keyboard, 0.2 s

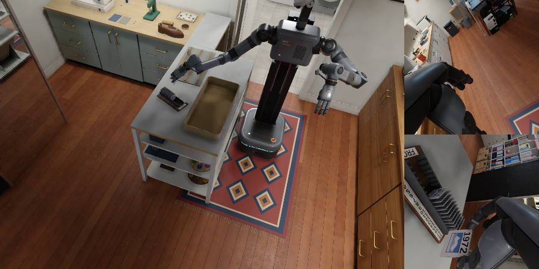R -122 1445 1621, -43 82 39, -67 0 -74, 29, tips 16 14 124, 26 76 125, 6 44 70, -13 41 63. L 765 1203 1168, 0 100 0, 29 0 96, 96, tips 17 13 122, 29 -106 123, 6 -107 125, -18 -107 121. Base. Camera 1583, 4 79 61, 100 -6 0

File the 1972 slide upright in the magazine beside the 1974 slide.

R> a2 r2 s45 i1 e2 x15
